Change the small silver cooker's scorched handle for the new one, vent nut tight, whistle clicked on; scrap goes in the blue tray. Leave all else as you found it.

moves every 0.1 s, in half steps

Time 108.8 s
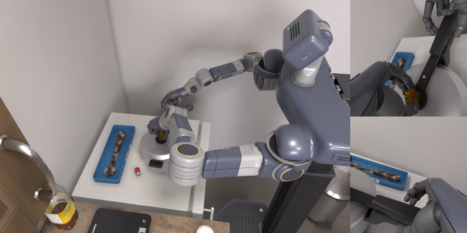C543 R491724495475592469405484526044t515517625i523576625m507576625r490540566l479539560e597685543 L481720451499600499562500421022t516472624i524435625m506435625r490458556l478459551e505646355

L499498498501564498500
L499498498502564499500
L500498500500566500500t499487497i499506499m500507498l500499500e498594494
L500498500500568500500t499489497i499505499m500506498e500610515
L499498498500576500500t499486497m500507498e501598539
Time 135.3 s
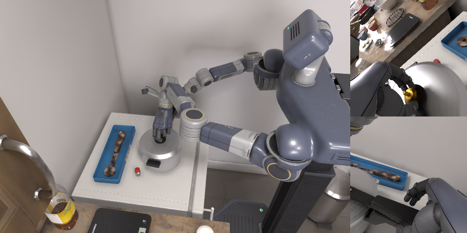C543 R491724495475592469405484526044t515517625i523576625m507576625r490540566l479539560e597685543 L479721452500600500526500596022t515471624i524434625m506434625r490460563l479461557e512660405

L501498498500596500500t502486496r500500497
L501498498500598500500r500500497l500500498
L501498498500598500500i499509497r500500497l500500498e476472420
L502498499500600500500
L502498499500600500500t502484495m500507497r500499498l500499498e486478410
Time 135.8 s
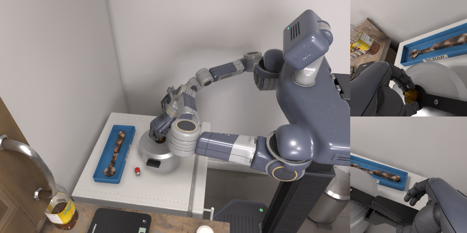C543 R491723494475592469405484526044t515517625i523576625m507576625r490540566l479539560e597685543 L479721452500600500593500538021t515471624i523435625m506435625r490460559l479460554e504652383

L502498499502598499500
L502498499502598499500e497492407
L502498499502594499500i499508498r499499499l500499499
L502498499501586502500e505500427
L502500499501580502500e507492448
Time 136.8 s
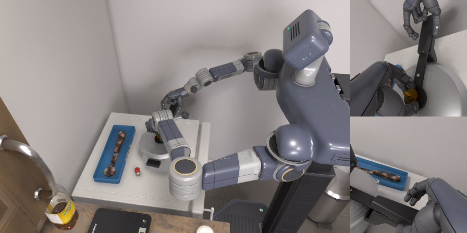C543 R491724494475592469405484526044t515517625i523576625m507576625r490540566l479539560e597685543 L479721452500600500530500405021t516472624i524435625m506436625r490458556l478458551e505658352

L502498501500568500500e501596518
L502498499500578500500e500580542
L502500499500590500500t499484495r500499500
L502500499498598501500
L502500499499600502500
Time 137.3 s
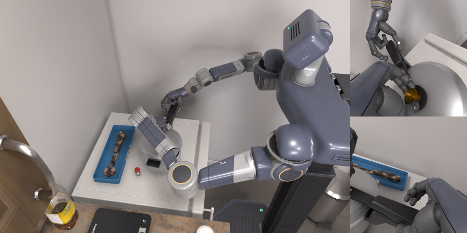C543 R491724494475592469405484526044t515517625i523576625m507576625r490540566l479539560e597685543 L479721452500600500463500407021t516471624i524435625m506436625r490457556l478458551e504674365

L502498499501592502500
L502500499498584501500e512464622
L502500499498570501500
L504498499498538501500
hold
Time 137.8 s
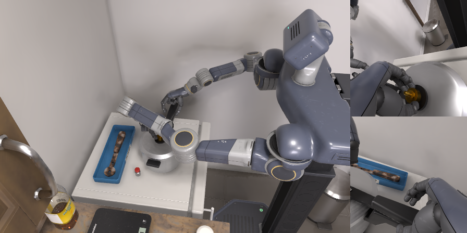C543 R491724495475592469405484526044t515517625i523576625m507576625r490540566l479539560e597685543 L479722452500600501409501458021t516471624i524434625m506436625r490457556l478458551e506668391

L503498497
hold
Lt499490497i499506498m500503499
Lt500498500i500501500m500501500
L503498497501498502500t500501500i500499500m500499500
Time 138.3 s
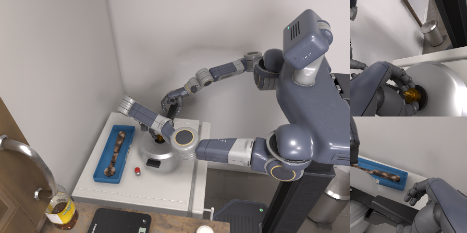C543 R491724494475592469405484526044t515517625i523576625m507576625r490540566l479539560e597685543 L479721452500600500409500459022t516472624i524434625m506436625r490457556l478458551e506668391

Lt500502500i500498500m500498500
Lt500503500i500496500m500496500
Lt500505500i500494500m500494500r500501501l500500501
L503498497498490501500t500508500i500492500m500491500r500502503l500502503
L503500497498460501500r500503504l501502505
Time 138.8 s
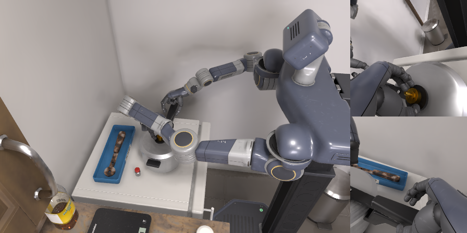C543 R491724495475592469405484526044t515517625i523576625m507576625r490540566l479539560e597685543 L479721452500600500410500455036t516478624i524427626m506429625r490458557l478458552e506668389

L503500495500432500500m500495500r500501506l500501503e483516401
L502498493502414499500l501502503
L503498495502404499500t499501500r500500504l501502503
L503496497502402499500l501501504e506502400
L504498499502406499500r500500502l500500502
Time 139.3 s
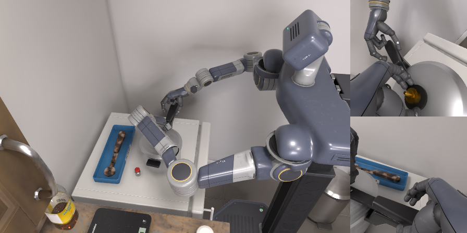C543 R491723494475592469405484526044t515517625i523576625m507576625r490540566l479539560e597685543 L479721452500600499470499405044t515482624i524424626m506424625r490460565l479462558e504672360

L504498499502412499500
L504498499502422499500r500500501l500500501e502458466
L504498499502430499500
L504498499502430499500e500462500
L504500499500430500500
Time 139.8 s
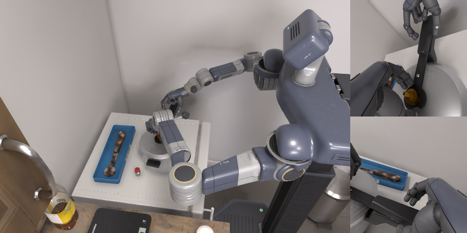C543 R491724494475592469405484526044t515517625i523576625m507576625r490540566l479539560e597685543 L479721452500600500536500407044t515482624i524424626m506424625r490460566l479461560e505661351

L502500499500428500500
L502498499500424500500
L500498500502416499500e491492555
L500498500502408499500
L500498500500402500500e495498589
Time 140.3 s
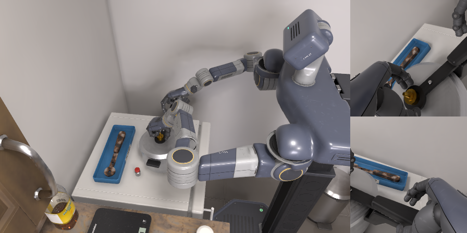C543 R491723494475592469405484526044t515517625i523576625m507576625r490540566l479539560e597685543 L479721452500600501593500464044t515482624i524424626m506424625r490460566l479461560e503658364

L502498499500398500500
L502498499500396500500e508512604
L503500497499396498500
L503500497499396498500e521516598
L503502497499396498500
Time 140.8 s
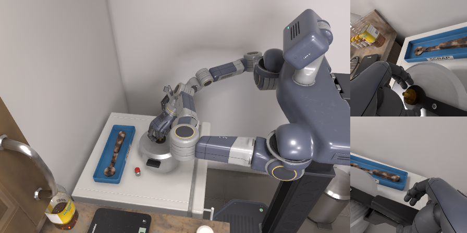C543 R491724495475592469405484526044t515517625i523576625m507576625r490540566l479539560e597685543 L479721452500600501582500558044t515482624i524424626m506424625r490460566l479461560e506660390

L502498499500398500500
L503500497499410498500
L503500497499450498500
hold
L503500495
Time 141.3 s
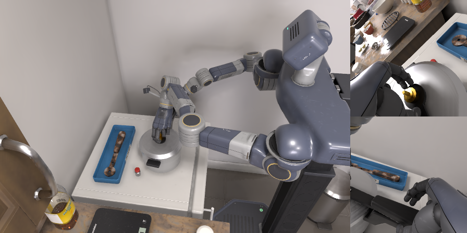C543 R491724495475592469405484526044t515517625i523576625m507576625r490540566l479539560e597685543 L479721453500600500533500595044t515482624i524424626m506424625r490460566l479461560e512665405

hold
L501500498500500500500
hold
hold
hold
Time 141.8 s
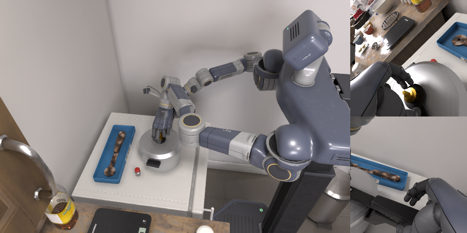C543 R491724495475592469405484526044t515517625i523576625m507576625r490540566l479539560e597685543 L479722453500600500533500594044t515482624i524424626m506424625r490460566l479461560e512665405

hold
R501498496 L499496496
hold
hold
hold
R507498496502506499500t500506500i500496500m500495500 L503500497501500502500t500495500i500506500m500504500
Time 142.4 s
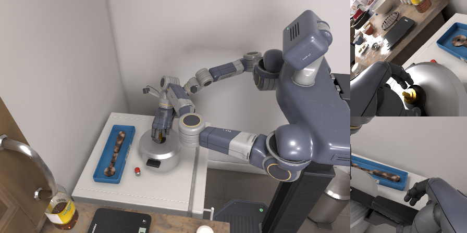C543 R491724494475592469405484526044t515517625i523576625m507576625r490540566l479539560e597686543 L479721453500600500533500594044t515482624i524424626m506424625r490460566l479461560e512665405

R513496496502512499500 L505500496
R510494497502510501500t500506500i500496500m500495500 L505500494i500506500m500504500
Rt500505500i500496500m500495500 Lt500497500i500506500m500504500
Rt500505500i500496500m500495500 Lt500497500i500506500m500504500
Rt500501500i500496501m500500499 Lt500497500i500506500m500504500
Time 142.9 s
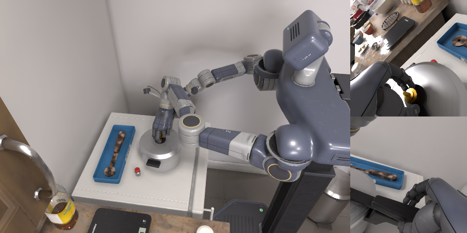C543 R492723494473592471407483532031t515524625i523570625m507570626r490540566l479539560e597688542 L479721452500600500533500594030t515477624i524433626m506430625r490460566l479461560e512665404

Ri500496500m500501499 Lt500496500i499501499m500504500
Rt501511497i500497499m499494498r500500499l500500499 Lt500496500i499500499m500504500
Rt502522494i499493497m499489497r500500497l500500497 Lt500496500m500504500
Rt503529491i499488497m499486496l501500497 Lt500501500m499500500
Rt503527491r500500497 Lt501492498i499505499m500504498r500500499l500499499
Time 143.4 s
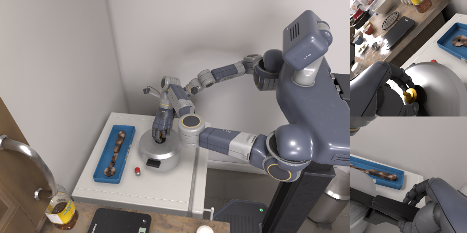C543 R492723494474592471407483532028t515526624i523569625m506569625r490540564l478539558e597688542 L479721452500600500533500594025t515473624i524433625m506433626r490460566l479461560e512665404

Rr500500497l501501498 L502500499500506500500t502482494i499510497m500509496r500500497l501500497
Ri498488496m500486495l501500498 L502500499500532500500t502476491i499513496m500512495l501499497e490490480
Rr500500497l500500498 L501498498500560500500t502478493r500500497
Rl500500498 L501498498501572502500i498513496r500500497l501500497
Rr500501497l500500498 L501498498501574502500r500500497l500500498e476480442
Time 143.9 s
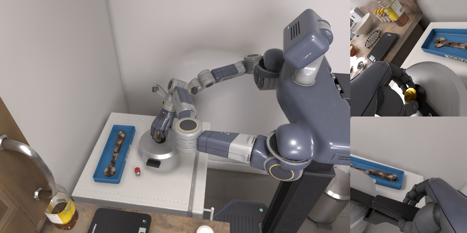C543 R492723494474592472407483532028t515526624i523569625m506569625r490540559l479540554e597688542 L480722452499600500566500575021t515470624i524434625m506434625r490460562l479460556e508663396

L501498498500574500500r500500497l500500498
Rl500501498 L501498498498572501500t502481494i498512497m500510497r500500497l500500498
Rr499501499 L501498498500572500500t502486496i499509498m500508498l500499498e485486438
L501498498500574500500r500499498l500499498
L501500498500574500500t500483495i499511497m500508497e492490431
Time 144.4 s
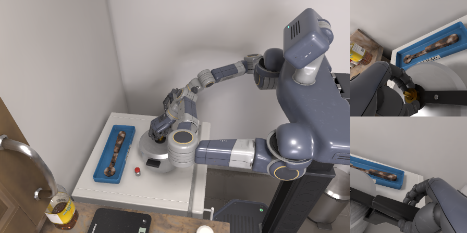C543 R492723494474592472407483532028t515526624i523569625m506569625r490541557l478541552e598688542 L479722452499600500599501515021t519471624i524434625m506436625r490459558l479460552e503658378

R503498497t502525492r500501499l500501499 L502500499500570500500t497480493i498512496m500508496r499499499l500499499
L504498501500558500500t495478492i498513496m500508496r499499499l500499499
L503498497500544500500m500510495e501494456
L503498495502538499500t494480493i498511497m500510496r500499499
L503498495500536500500t493480493r500499499
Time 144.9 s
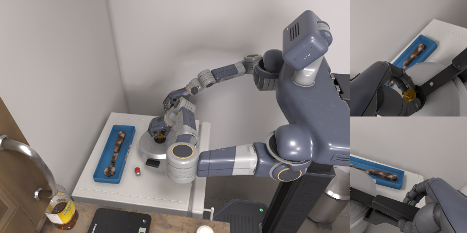C543 R492723494474592471407483532028t515526624i523569625m506569625r490542556l478542551e597688542 L480722452499600500593501464018t521469623i524435625m505436624r490458556l478459551e503657364

L501498498500536500500
L501498496499536498500t490481493i499512496m501510496e503498470
L501498496499536498500
L501498496500536500500
L501500496502536499500t488481492i498508497m501512495r500499500
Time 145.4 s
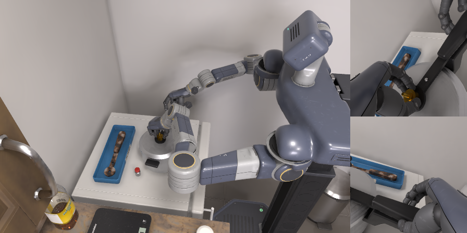C543 R493723494474592471407483532028t515526625i523568625m506569625r490542556l478542551e597688543 L480722452499600500576501434017t522468623i524437624m505435625r490458556l478458551e504657356

L501500496501534498500e503506482
L495498491498520501500i499503500m500514495
hold
L496498493500500500500t491484493i500503499m500514494
hold
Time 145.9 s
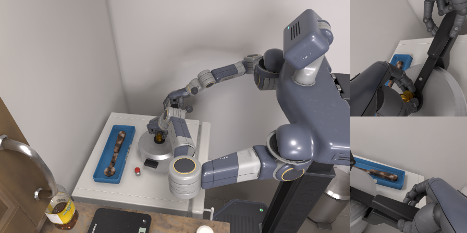C543 R492723494474592471407483532028t516526625i523568625m507569625r490542556l478542551e597688542 L480722452499600500563501423014t517466623i523441624m506433625r490457556l478458551e504658354

R501498498500500500500 L501498498500500500500
Li500501500
L499498496
Lt493485494i499502499m500513495
R501498498t500526491i499489497r500501500 L501498498500500500500
hold
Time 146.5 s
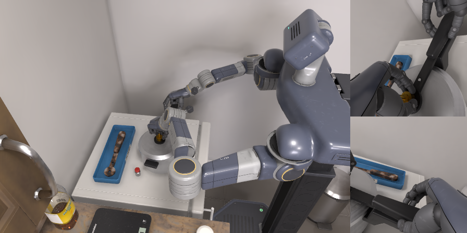C543 R492723493474592471407484531028t516526625i523568625m507569625r490542556l478542551e597688542 L481722453499600501563501422013t515467623i522444622m506434625r490457556l478458551e504658354

Lt494482494i500503500m500515495
hold
Rt500525492 Lt495483494
Rt500512497i500495499m500494498 L494500495500498500500t497492497i500500499m500507497
Rt500499500i500501500m500500501 L489498491498494499500t501500500i500498500m499500500
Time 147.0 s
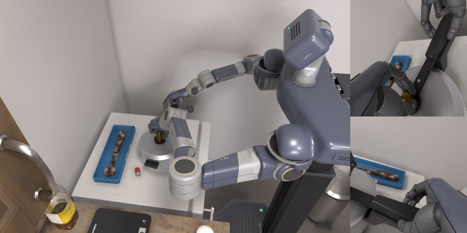C543 R492723493474592471407484532028t515526625i524569625m507569625r490543556l478542551e597688542 L481722453499600501562502422011t514467623i522448622m507435625r490457556l478458551e504658353

Rt500498500i500502500m500502500 L486498489t501502500i500496501m499498500
Rt499498500i500503500m500503500 Lt499502500i500495501m499497500
Rt499497500i500504500m500504500 Lt497503499i500495500m500496499
Rt499493500i500506500m500506500r500499502l500499502 Lt497509500i500488502m500491500r500502502l500501501
Ri500503500r500497504l500499503 L496500493500486500500t497513500i501485502r500502504l500501503
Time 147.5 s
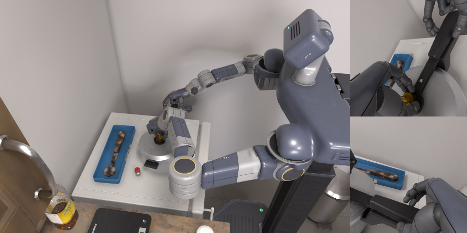C543 R492723493474592471407483532039t515520625i524574625m507574626r490543557l478541551e597688542 L480722452500600500564500423026t516474624i522439623m506428625r490457557l478459551e504658354

Rt500497499i500502500r500498506l501497504 L496500495499468498500t497512500i501487502r500503504l501503504
Rr500499505l501499505 L499498498499458498500t499506500i501492501m501499500r500501506l501501505e495490526
Rr500500504 L501498498500454500500t501500501
Rl500500503 L501498498500452500500r500499503l500500503
Rr500500502 L499498496500452500500i500499500r500500502
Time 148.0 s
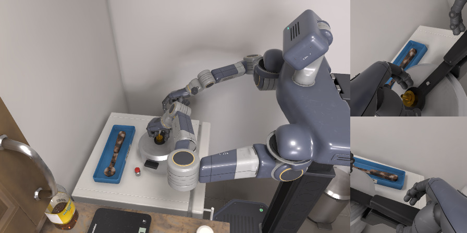C543 R492723493474592471407483532044t515517624i524576625m507577626r490540564l479539558e597688542 L479722451500600500588500453044t515484625i523425625m507424625r490459564l479461558e503657360

Rr500500502l500500502 L499498496498454501500r500500502l500500502e496498543
L501500496498454501500
L499500496500452500500e499496546
L499500496500452500500
L499496496500454500500
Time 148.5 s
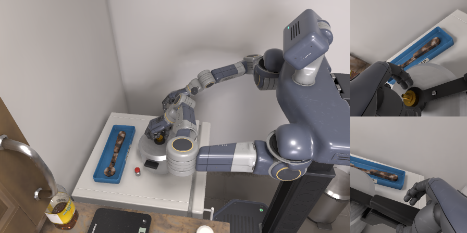C543 R492723493474592471407483532044t515517624i524576625m507577626r490540566l478539559e597688542 L478722451500600500600500492044t515483625i523424625m507424625r490459566l478461559e503657372

L501498496500454500500
L501498496500466500500
L501500498500486500500
hold
hold
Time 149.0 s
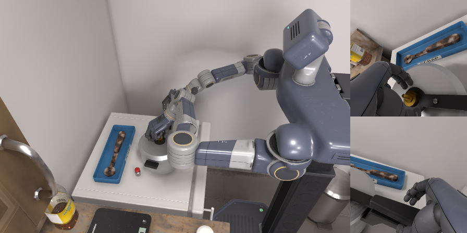C543 R492723493474592471407483532044t515517624i524576625m507577626r490540566l478539559e597688542 L478722451501600500598499521044t515483625i523424625m507424625r490459566l478461559e503658378

Rm500499499 Lt500498500m500501500
R503500497500502500500t500504500i500495500m500494499 L505498496t500494500i500504501m500505500
R503500497501504502500m500495500 L508498493501502502500
Rt500504500i500496500m500496500 L507498494t500494500i500505500m500505500
R501498496500502500500t500503500i500496500m500496500 Lt500495500i500507500m500505500
